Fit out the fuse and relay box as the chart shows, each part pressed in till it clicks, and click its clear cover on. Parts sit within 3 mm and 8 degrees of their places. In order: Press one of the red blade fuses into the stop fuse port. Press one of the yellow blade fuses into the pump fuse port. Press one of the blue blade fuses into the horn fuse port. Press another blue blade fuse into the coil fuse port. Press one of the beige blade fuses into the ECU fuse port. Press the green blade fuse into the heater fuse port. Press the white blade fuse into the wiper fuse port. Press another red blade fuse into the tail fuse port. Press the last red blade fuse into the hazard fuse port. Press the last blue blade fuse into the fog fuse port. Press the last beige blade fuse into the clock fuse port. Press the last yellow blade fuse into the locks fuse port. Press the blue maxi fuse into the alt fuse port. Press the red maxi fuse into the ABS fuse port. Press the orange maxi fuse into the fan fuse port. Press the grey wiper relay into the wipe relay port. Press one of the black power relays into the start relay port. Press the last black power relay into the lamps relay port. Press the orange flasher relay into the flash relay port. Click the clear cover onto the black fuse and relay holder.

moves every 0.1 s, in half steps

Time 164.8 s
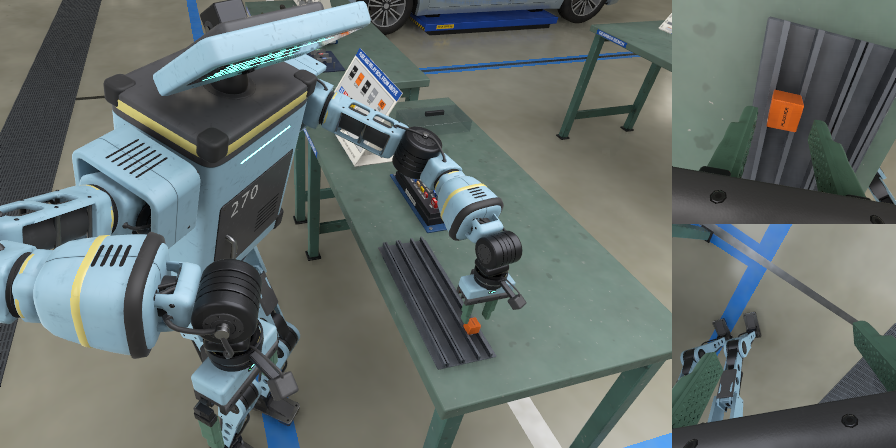C540 R473652339500600500453500412110e396593344 L589718436500600500404500474044e553647501

hold
L500504500
L500516500
L500530500
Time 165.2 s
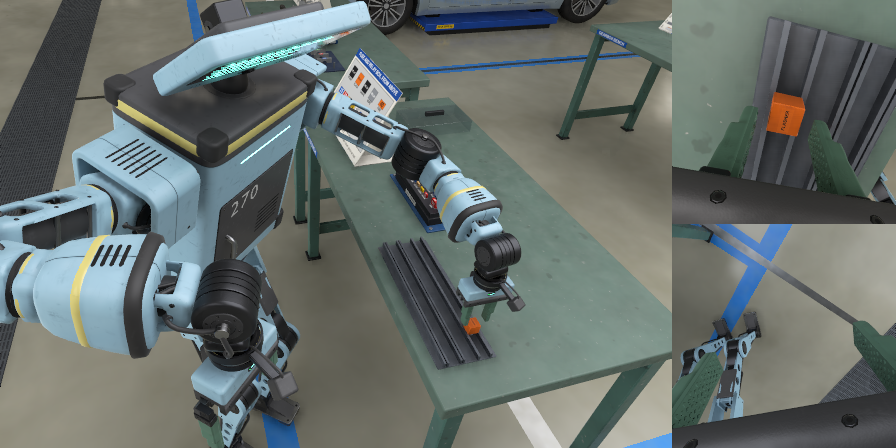C540 R473653339500600500453500412110e396593344 L589721436500600500404500474044e553648501

L500534500
L501528499
L500520500
L500510500
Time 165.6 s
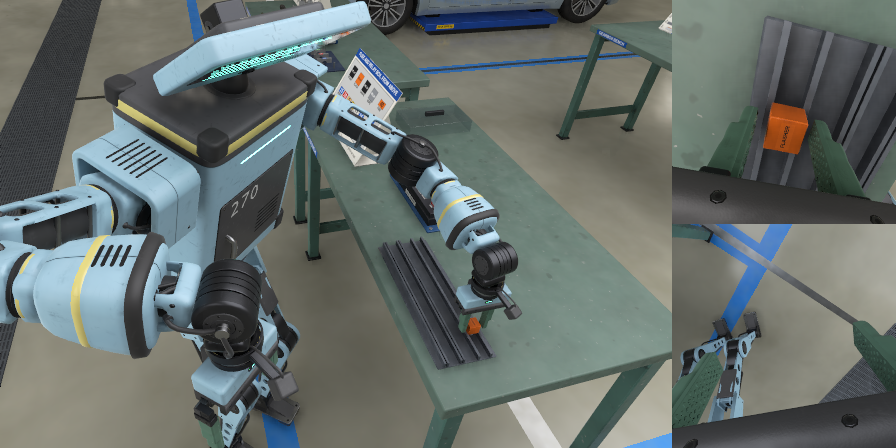C540 R473653339500600500453500412110e396593344 L589726435500600500404500474044e551651499

hold
hold
L500500500499500499460
L500500500499500499460
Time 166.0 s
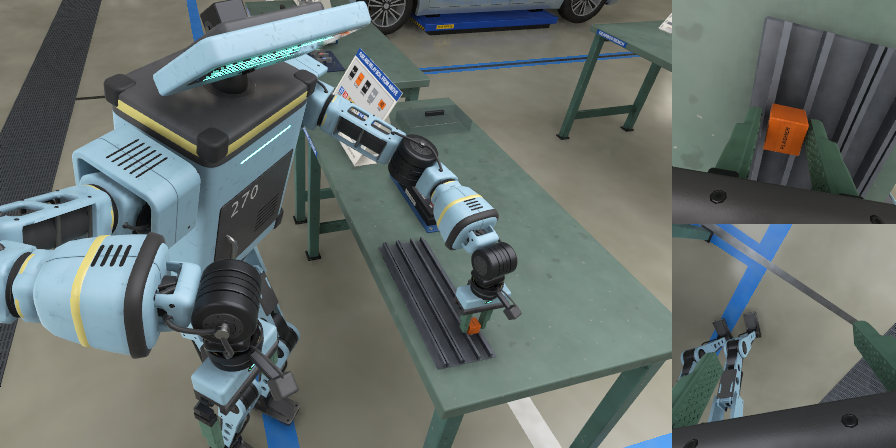C540 R473653339500600500453500412110e396593344 L590726435500600500404500474030e551652499

L500500500500500500463
hold
L500496500
L500472500
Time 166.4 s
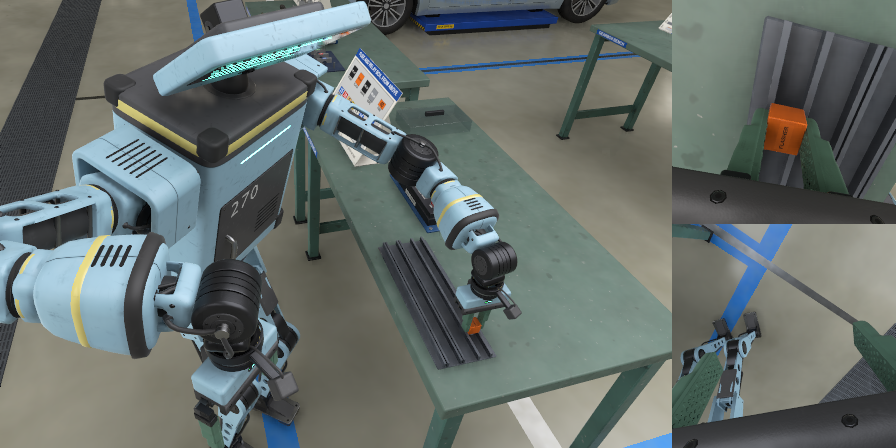C540 R473653339500600500453500412110e396593344 L589726436500600500404500474027e551652499

L501444504e518466519
L500420521
L501414543
L501434572
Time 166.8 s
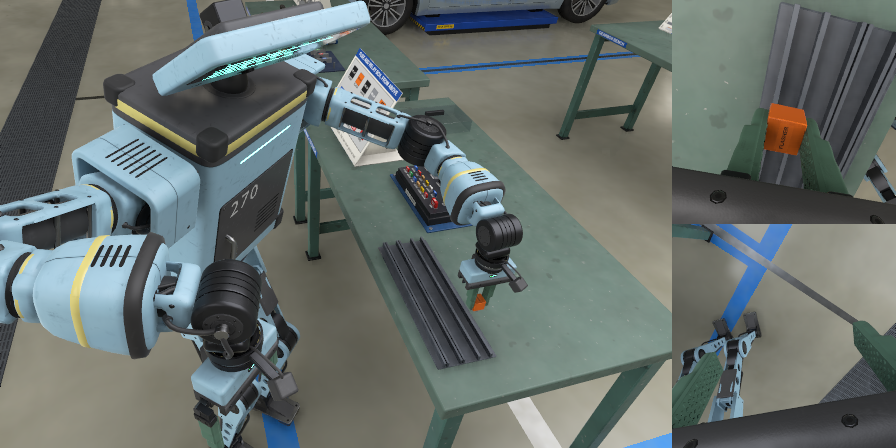C540 R473653339500600500453500412110e396593344 L590708442501600500403501474027e556643509

L501460596
L502484609
L503496611e504490608
L502500612e495488605
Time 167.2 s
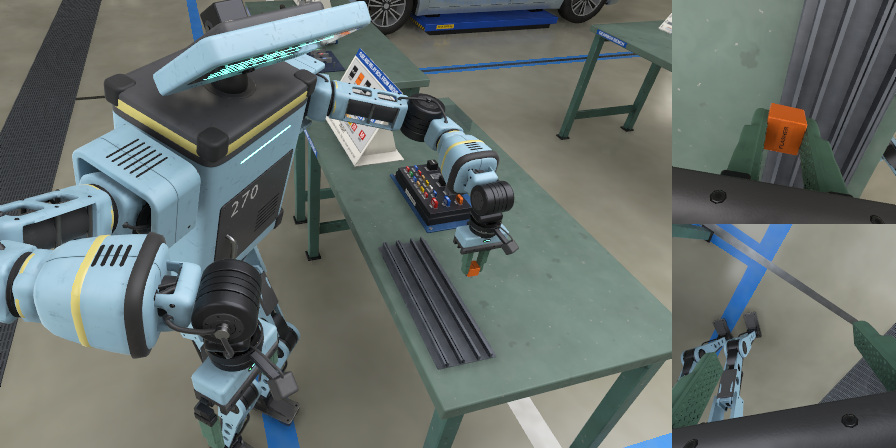C540 R473653339500600500453500412110e396593344 L590705466501600500404501474027e559640533

L501500610e487490601
L501502610e481492598
L501502610
L502500612
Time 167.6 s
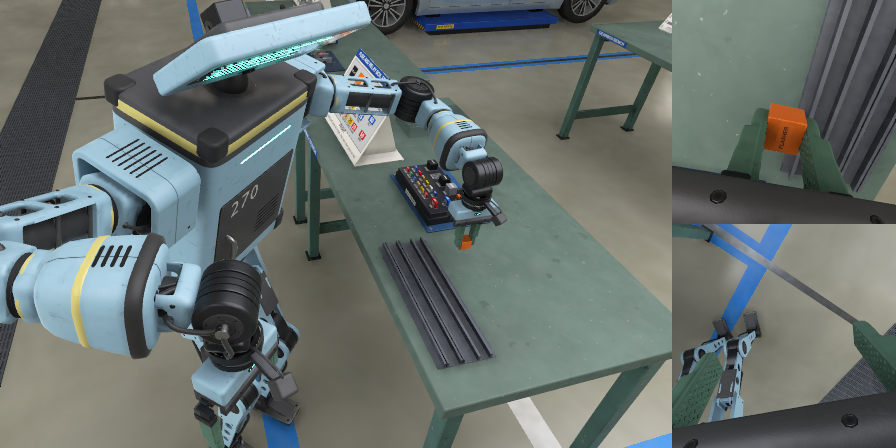C540 R473653339500600500453500412110e396593344 L591705490501600500404501474027e556638555

L503498611
L501502610500498503500
L502500609
L503500611
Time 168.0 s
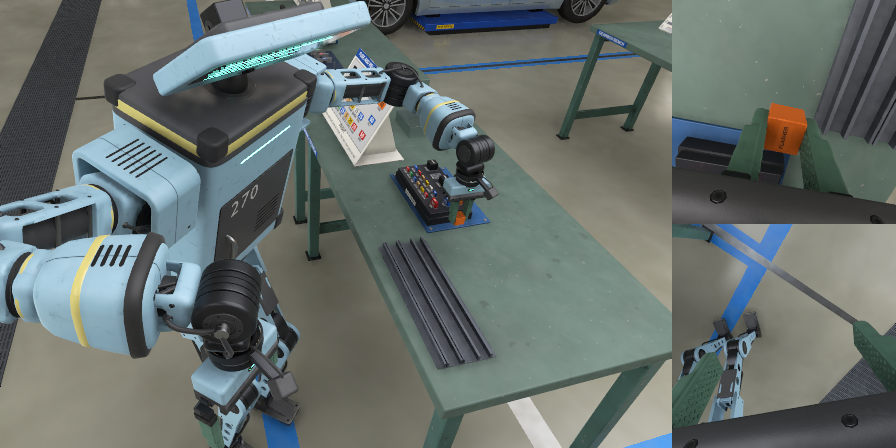C540 R473653339500600500453500412110e396593344 L591705515500600499404500473027e547636573

L501500610
L501500610
L501500610
L503500611501500499500
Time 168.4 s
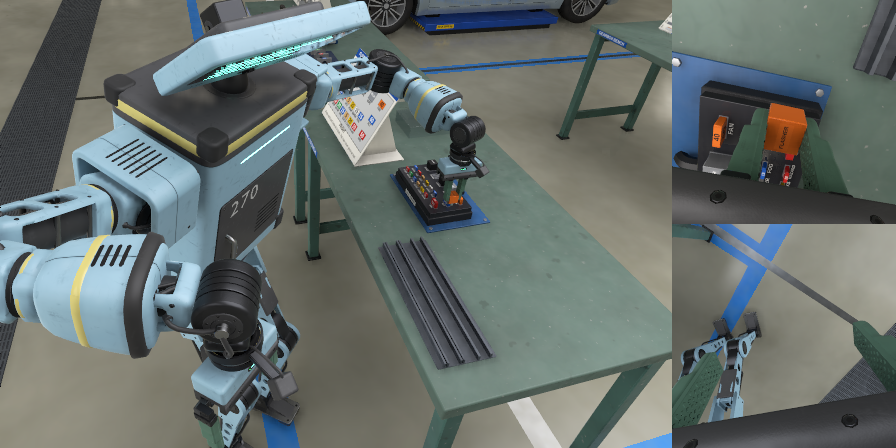C540 R473653339500600500453500412110e396593344 L592705539500600499404500473027e537633587

L503500611
L502500612
L502500612
L501502610
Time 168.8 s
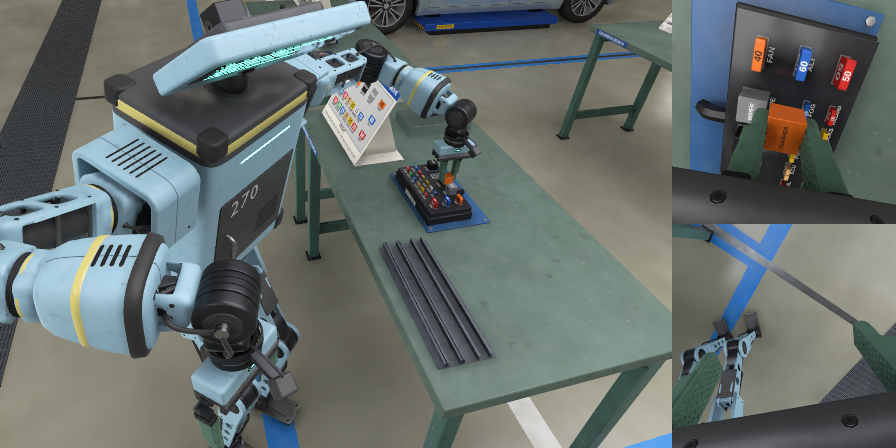C540 R473653339500600500453500412110e396593344 L592705564500600500404500473027e527629596

L502504609
L501514608503498500500
L503526598
L501540567
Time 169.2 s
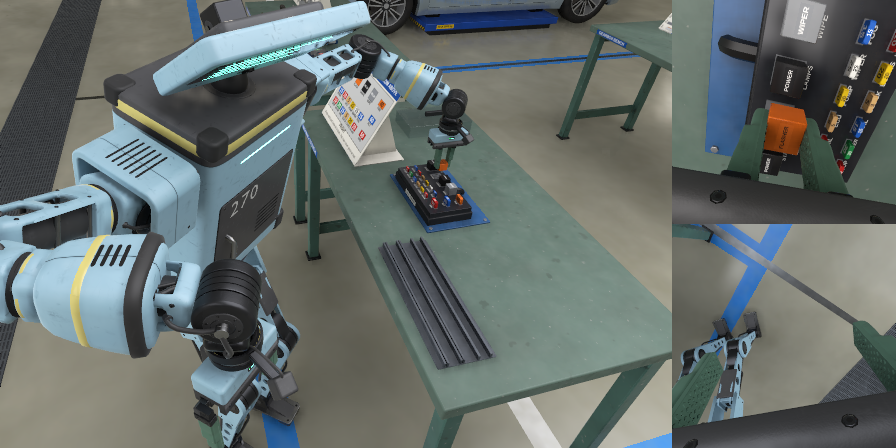C540 R473652339500600500453500412110e396593344 L593710586500600500404500472027e522628599

L500544533
L501528510
hold
L500500500
hold
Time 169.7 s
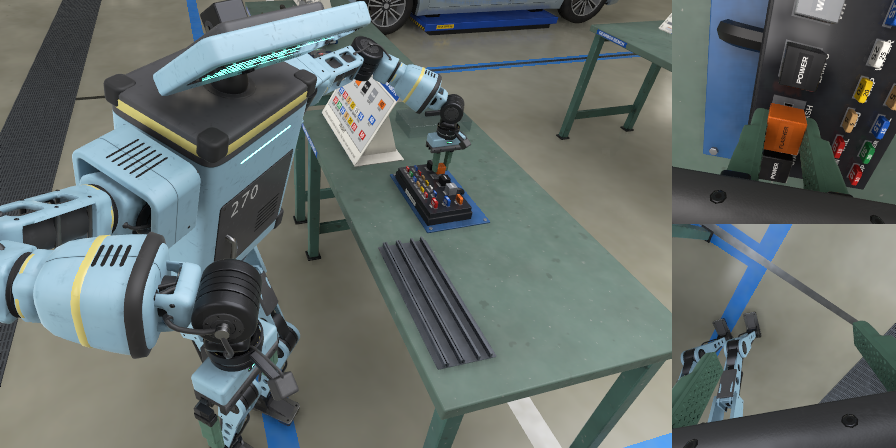C540 R473652339500600500453500412110e396593344 L593715589500600501404500472027e523629598

hold
L499504499
L497506497
L497508497
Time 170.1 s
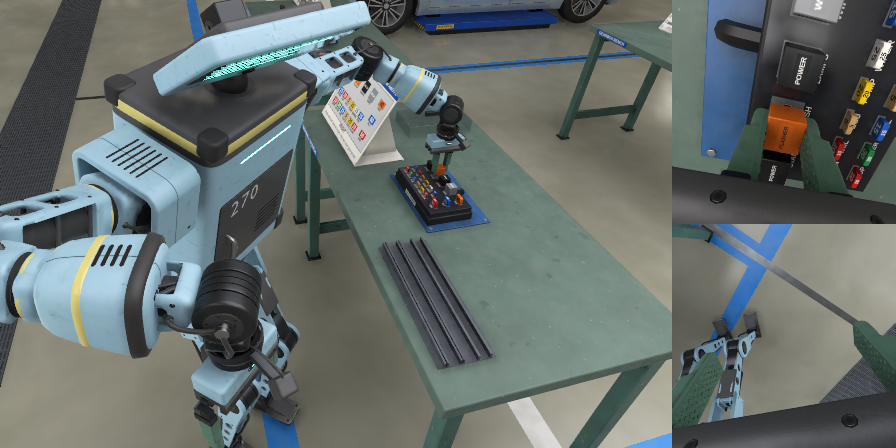C540 R473653339500600500453500412110e396593344 L593716588500600501404500472027e524629598

L499510499
L500512500
L501514499499502501500
L500518500
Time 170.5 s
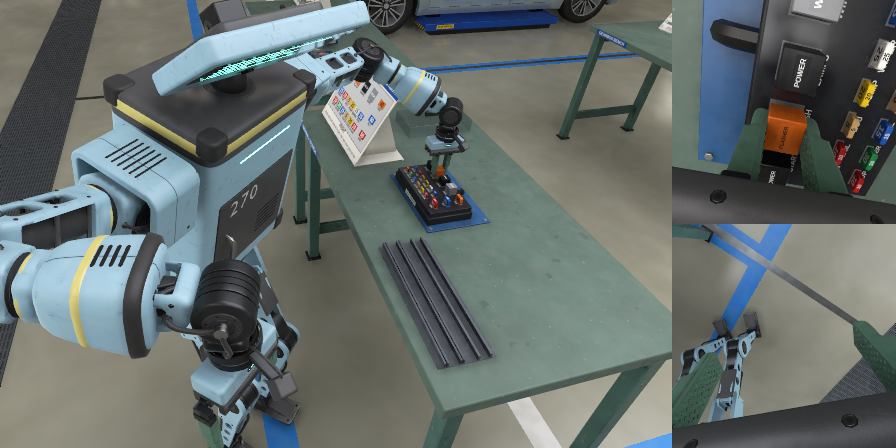C540 R473653339500600500453500412110e396593344 L593717588500600500404500473027e524630598

L500522500
L501526499
L501528499500500500500
hold
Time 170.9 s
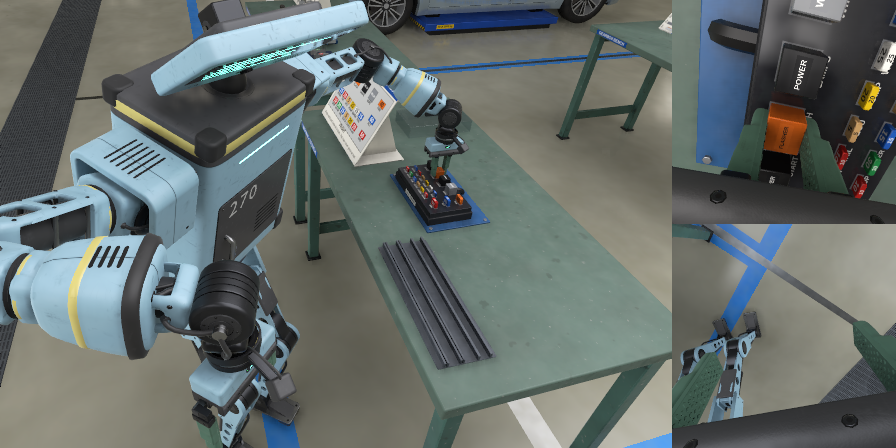C540 R472653339500600500453500412110e396593344 L593719588500600500404500473027e525630598

hold
hold
hold
L501512499
L501502499
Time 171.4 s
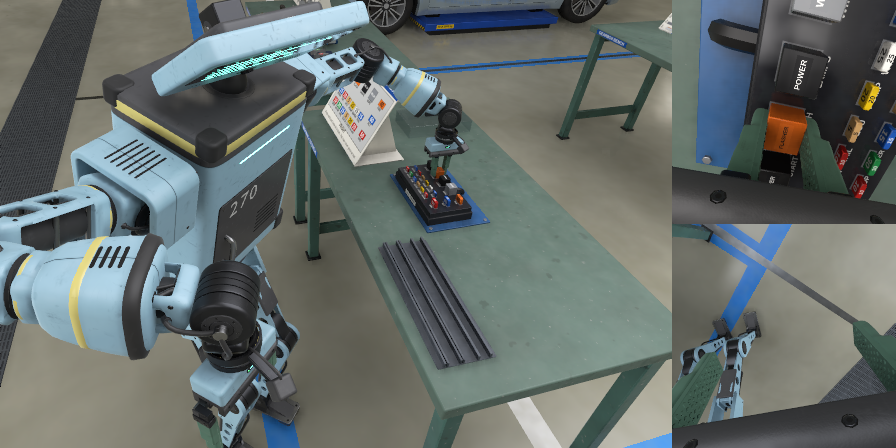C540 R473653339500600500453500412110e396593344 L593719588500600500404500473027e525630598

L501500499
L501500499500500500514
hold
hold
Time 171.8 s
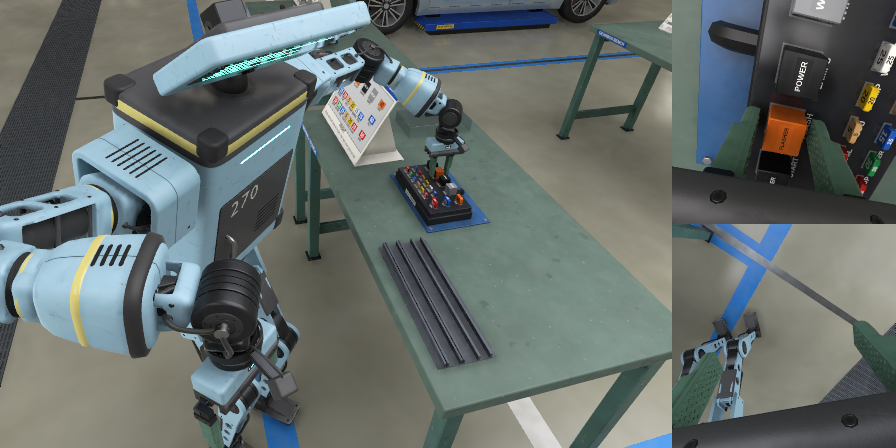C540 R473652339500600500453500412110e396593344 L593719588500600500404500473041e524630598

hold
L500496500
L500476500
L500454500
L499450501
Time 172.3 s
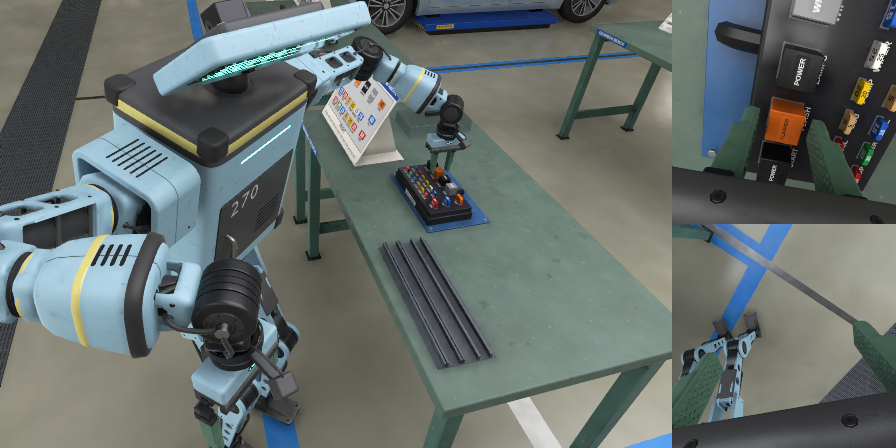C540 R473652339500600500453500412110e396593344 L593713588500600500404500473041e523628599

L500458500
L500476500
L500492500
hold
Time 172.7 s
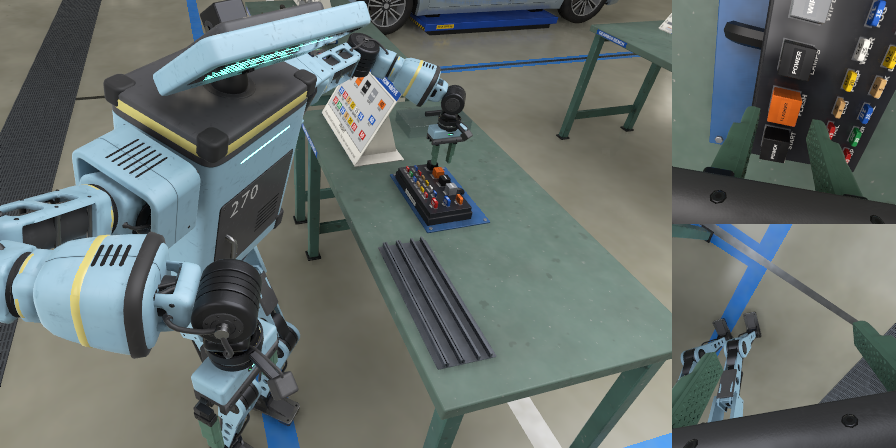C540 R473652339500600500453500412110e396593344 L593707588500600500404500473041e521627600

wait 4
L499502499
hold
hold
hold
B500501500
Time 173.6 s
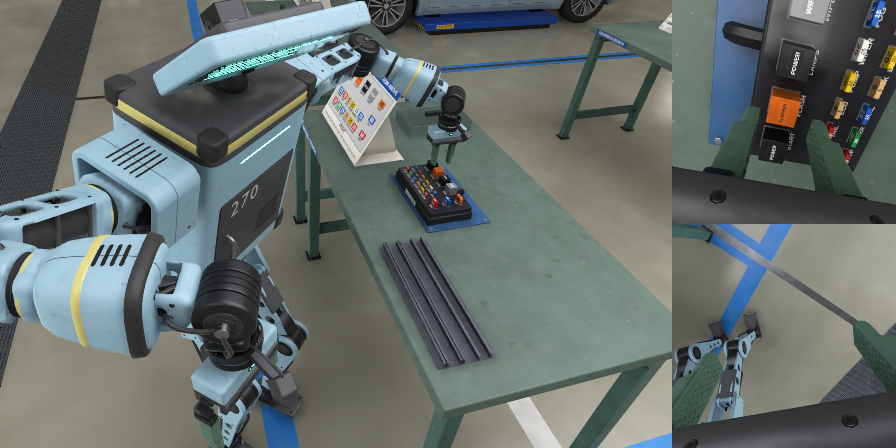C540 R473652339500600500453500412110e396593344 L592708588500600500404500473041e521627600

B500505500
B500509500
B500514500
B500518499
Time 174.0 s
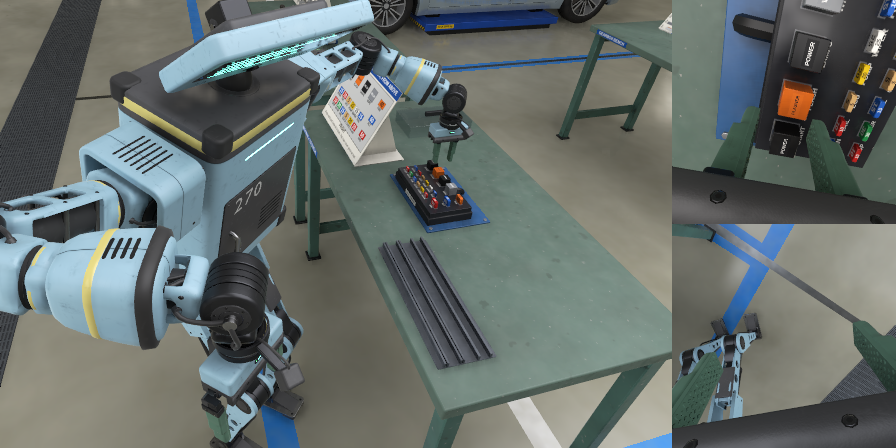C540 R475653343500600500453500412110e398593347 L595707592500600500404500473041e523627603

B500522499
B499525499
B499529500
B500531499
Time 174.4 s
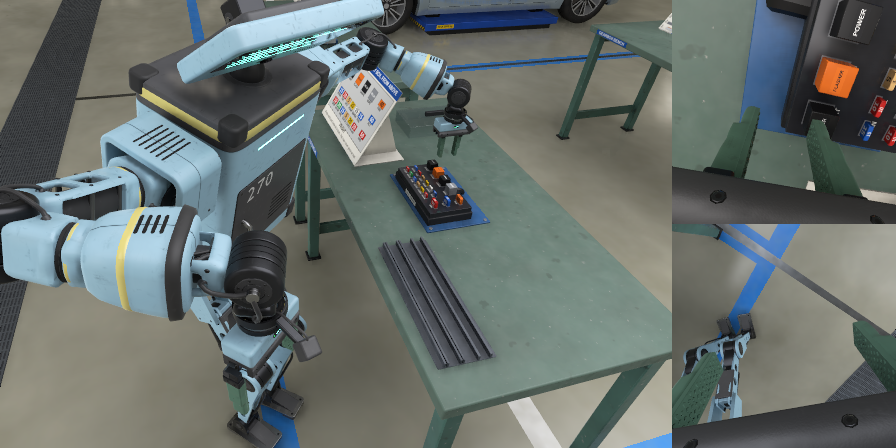C540 R480653354500600500453500412110e402593357 L600707602500600500404500473041e528627613

B500533499
B500535499
B499537499
B499537499
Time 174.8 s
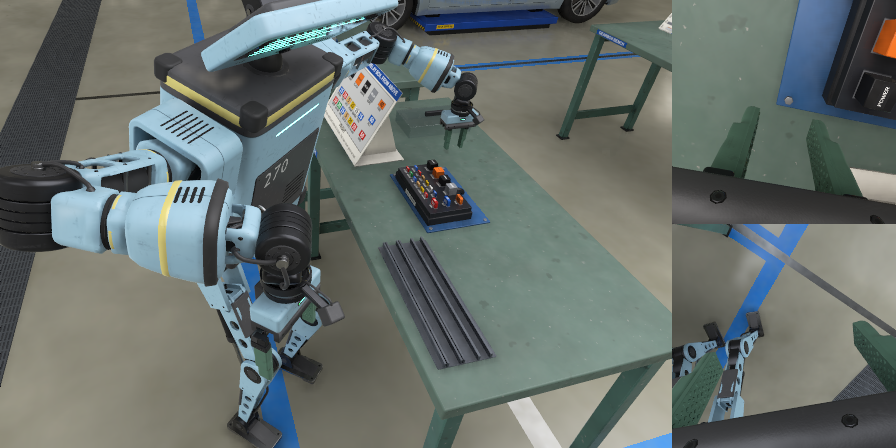C540 R487653368500600500453500412110e409593371 L608708615500600500404500473041e536627626

B500536499
B500535499
B499534499
B499533499
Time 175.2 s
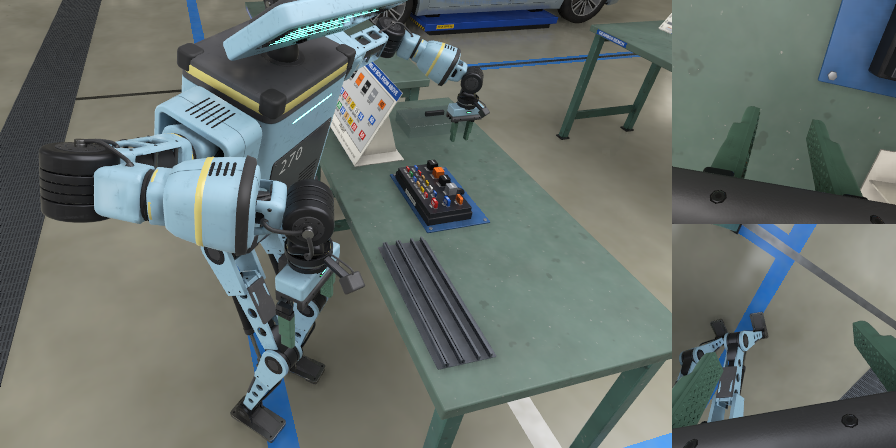C540 R494653381500600500452500412110e416593385 L616708629500600500404500473041e544627640

B500531499
B500527500
B500524500
B500520499
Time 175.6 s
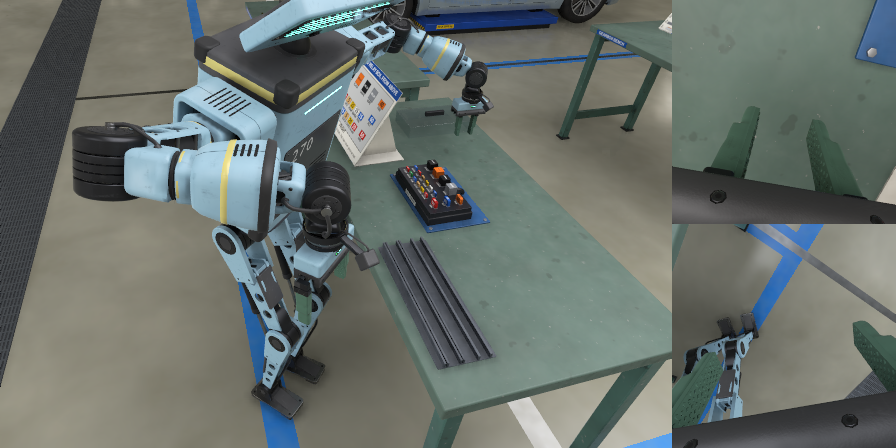C540 R500652392500600500452500412110e422593396 L622708639500600500404500474041e550627651

B500516499
B499511500
B500506500
L499498499 B500502500
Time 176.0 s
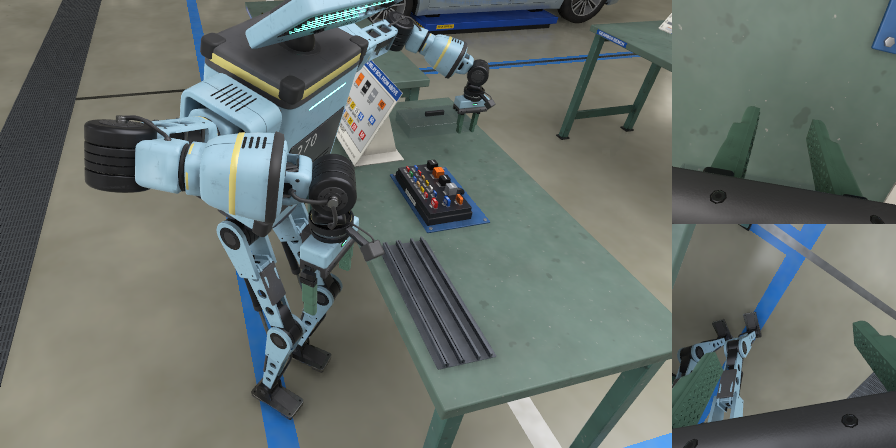C540 R501652396500600500452500412110e424593401 L624708643500600500404500474041e553627655

hold
hold
hold
hold
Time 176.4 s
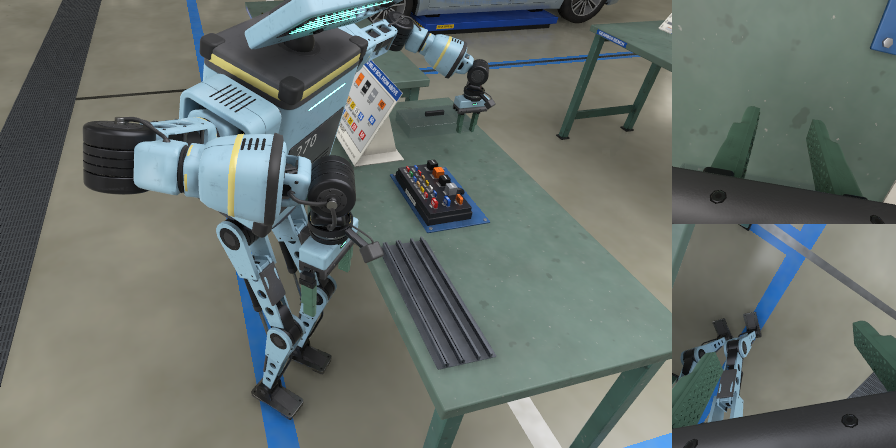C540 R501652395500600500452500412110e424593401 L624708642500600500404500474041e553627655

hold
hold
L498500504500498500500
L492500524500484500500
L485500546500466500500
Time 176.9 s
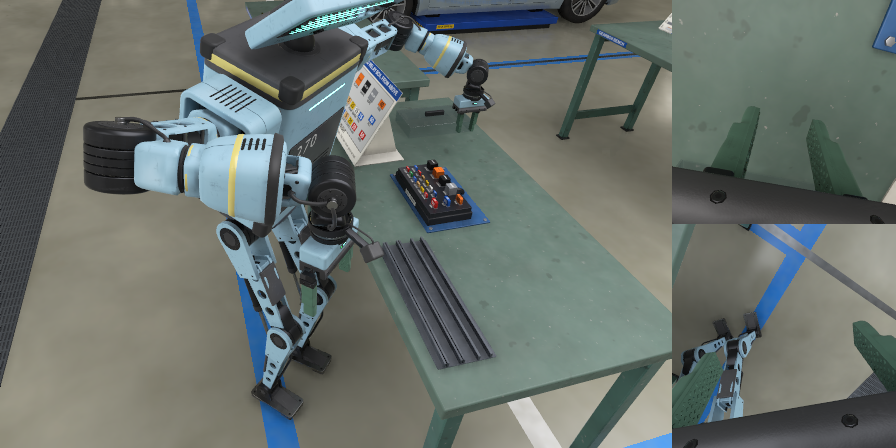C540 R501653395500600500452500412110e424593401 L623708645500600500405500469041e552626656

L482500560500450500500
L481500566500442500500
L480500567500438500500
L478500568500436500500
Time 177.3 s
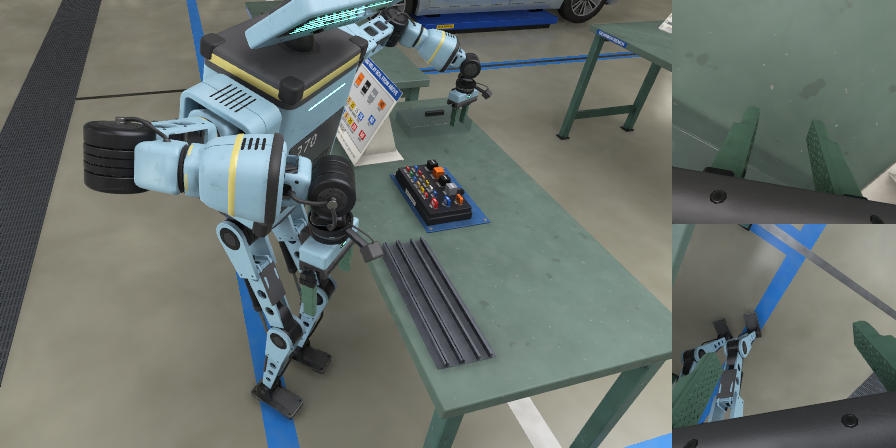C540 R501653395500600500452500412110e424593401 L619708659500600500426500433041e548624658

L478502568500438500500
L478502568501438499500
L479500566501438499500
L479500566500438500500
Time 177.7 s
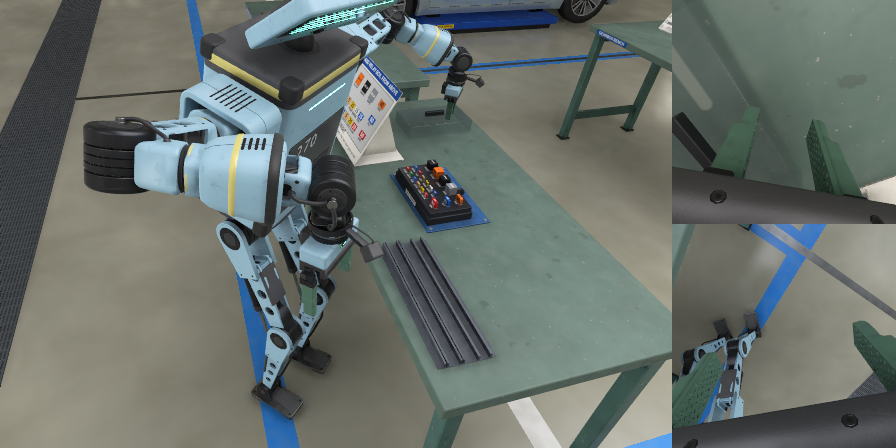C540 R501652395500600500452500412110e424593401 L614708673501600500466500406041e545622659

L480500567500438500500
L481500566500438500500
L479500566501438501500
L479502566501444501500
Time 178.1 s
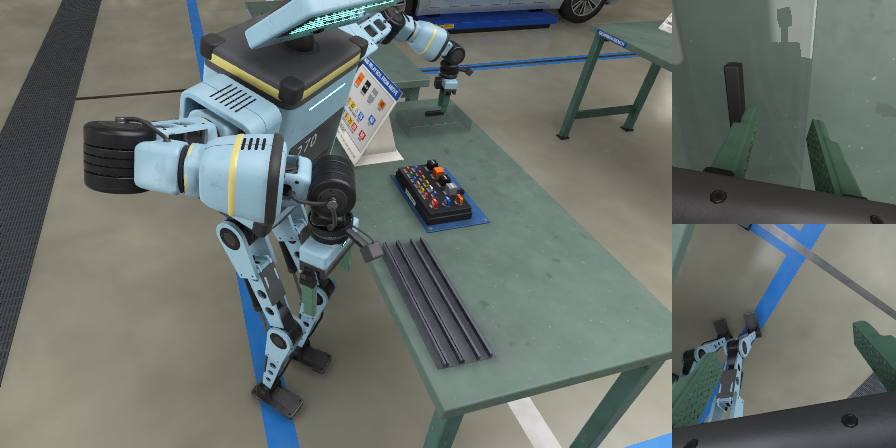C540 R501653395500600500452500412110e424593401 L610708688500600500514500401041e546623659

L482502560500462500500
L485502549500484500500
L490500528
hold
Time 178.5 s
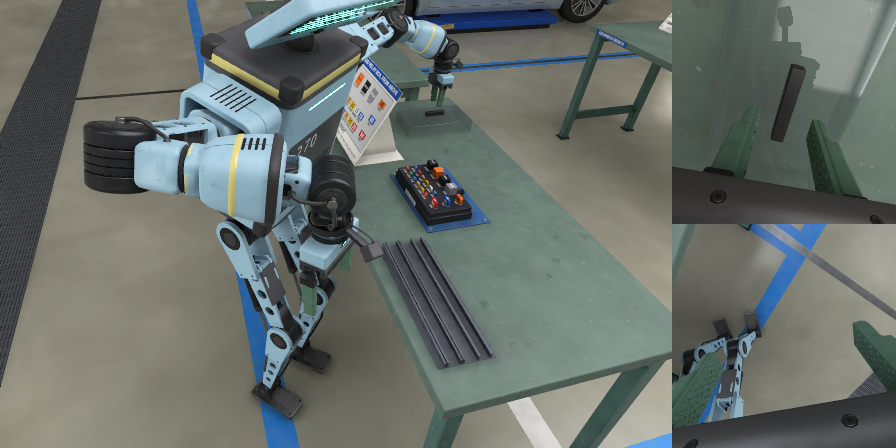C540 R501652395500600500452500412110e424593401 L607708699500600500531500405041e548625658

hold
L501500501
hold
L501514499
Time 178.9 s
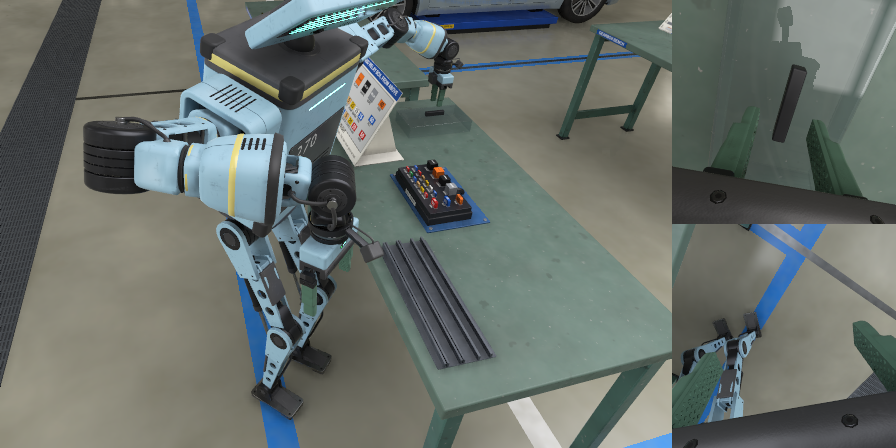C540 R501652395500600500452500412110e424593401 L607708699500600500531500405041e548625658

L503536494501506499500
L505550493
L502550496500504500500
L500536500
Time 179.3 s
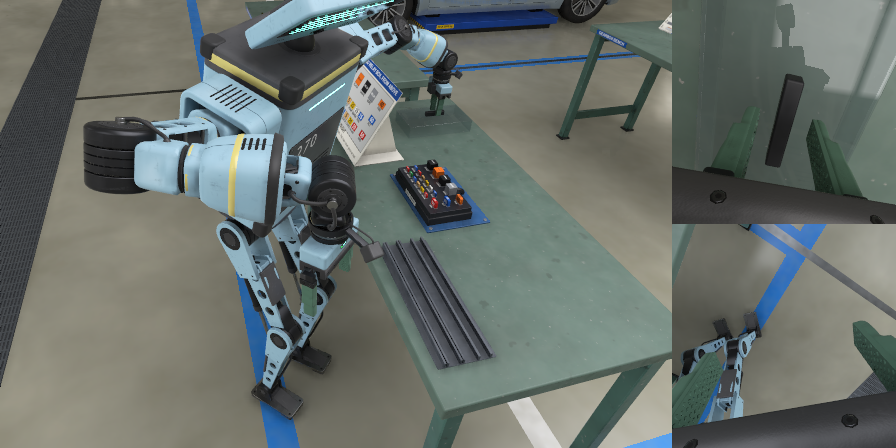C540 R501653395500600500452500412110e424593401 L607719698500600500528500404041e552630656

L500520500
L500508500
hold
hold
L500500500500500500460
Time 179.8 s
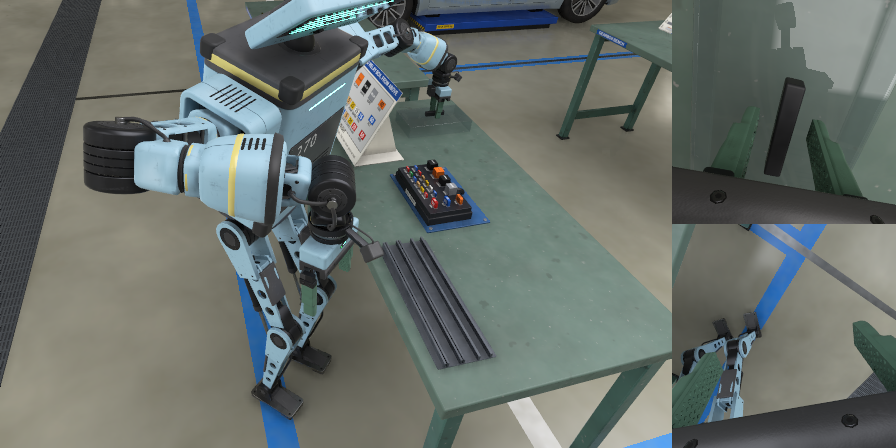C540 R501652395500600500452500412110e424593401 L607720698500600500528500404041e553632655

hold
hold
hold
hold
